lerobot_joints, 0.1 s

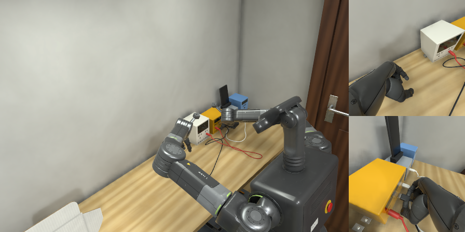R joints 86 50 -85 83 39 -89 133, 636 -423 28, 44 -1 -90, 1 -100 1, 4, tips 18 32 107, 18 58 108, 7 45 62, -10 43 56, -22 42 51. L joints 115 7 -113 72 95 -49 73, 604 -75 95, -17 -31 -94, -98 3 17, 14, tips 15 -26 125, 15 -68 126, 6 -43 74, -10 -40 66, -21 -39 60. Torso joints 209. Base. Camera -257 757 1012, 64 -57 -52, -70 -71 -7
{"right_j1.pos": 86.2, "right_j2.pos": 50.0, "right_j3.pos": -84.8, "right_j4.pos": 82.5, "right_j5.pos": 38.7, "right_j6.pos": -88.5, "right_j7.pos": 133.1, "right_grip.pos": 4, "right_thumb_x.pos": 18.4, "right_thumb_y.pos": 32.4, "right_thumb_z.pos": 106.8, "right_index_x.pos": 18.4, "right_index_y.pos": 58.3, "right_index_z.pos": 107.9, "right_middle_x.pos": 6.7, "right_middle_y.pos": 44.9, "right_middle_z.pos": 62.5, "right_ring_x.pos": -10.1, "right_ring_y.pos": 42.7, "right_ring_z.pos": 56.1, "right_little_x.pos": -22.1, "right_little_y.pos": 42.1, "right_little_z.pos": 50.9, "left_j1.pos": 114.7, "left_j2.pos": 7.3, "left_j3.pos": -113.2, "left_j4.pos": 71.8, "left_j5.pos": 94.7, "left_j6.pos": -49.5, "left_j7.pos": 72.6, "left_grip.pos": 15, "left_thumb_x.pos": 15.0, "left_thumb_y.pos": -26.4, "left_thumb_z.pos": 124.6, "left_index_x.pos": 15.3, "left_index_y.pos": -67.9, "left_index_z.pos": 125.7, "left_middle_x.pos": 6.4, "left_middle_y.pos": -43.4, "left_middle_z.pos": 74.1, "left_ring_x.pos": -9.9, "left_ring_y.pos": -40.3, "left_ring_z.pos": 66.4, "left_little_x.pos": -21.1, "left_little_y.pos": -38.9, "left_little_z.pos": 59.8, "t1.pos": 209.1, "forward.pos": 0.0, "left.pos": 0.0, "turn_left.pos": 0.0}

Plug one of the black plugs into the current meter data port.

{"right_j1.pos": 86.4, "right_j2.pos": 49.0, "right_j3.pos": -84.8, "right_j4.pos": 81.6, "right_j5.pos": 38.5, "right_j6.pos": -89.7, "right_j7.pos": 133.8, "right_grip.pos": 0, "right_thumb_x.pos": 19.7, "right_thumb_y.pos": 44.5, "right_thumb_z.pos": 100.8, "right_index_x.pos": 21.4, "right_index_y.pos": 45.0, "right_index_z.pos": 99.9, "right_middle_x.pos": 6.7, "right_middle_y.pos": 44.9, "right_middle_z.pos": 62.9, "right_ring_x.pos": -10.6, "right_ring_y.pos": 42.3, "right_ring_z.pos": 55.7, "right_little_x.pos": -21.6, "right_little_y.pos": 41.7, "right_little_z.pos": 50.8, "left_j1.pos": 114.7, "left_j2.pos": 7.3, "left_j3.pos": -113.2, "left_j4.pos": 71.8, "left_j5.pos": 94.7, "left_j6.pos": -49.4, "left_j7.pos": 72.7, "left_grip.pos": 15, "left_thumb_x.pos": 14.7, "left_thumb_y.pos": -27.2, "left_thumb_z.pos": 124.1, "left_index_x.pos": 15.3, "left_index_y.pos": -68.0, "left_index_z.pos": 125.6, "left_middle_x.pos": 6.3, "left_middle_y.pos": -43.6, "left_middle_z.pos": 73.8, "left_ring_x.pos": -10.0, "left_ring_y.pos": -40.5, "left_ring_z.pos": 65.8, "left_little_x.pos": -21.2, "left_little_y.pos": -39.7, "left_little_z.pos": 59.3, "t1.pos": 209.2, "forward.pos": 0.0, "left.pos": 0.0, "turn_left.pos": 0.0}
